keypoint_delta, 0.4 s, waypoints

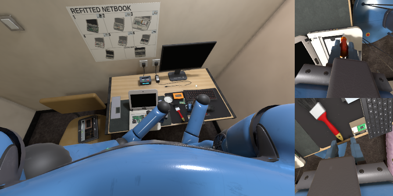R 336 759 290, -1 100 -1, 99 1 -10, 32. L 93 754 239, -1 100 0, -24 0 -97, 20. Base. Head -5 60. Camera 1614, 0 87 50, 100 0 0

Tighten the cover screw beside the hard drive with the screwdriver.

R500500501 L500504500491501530508501470 B500500500
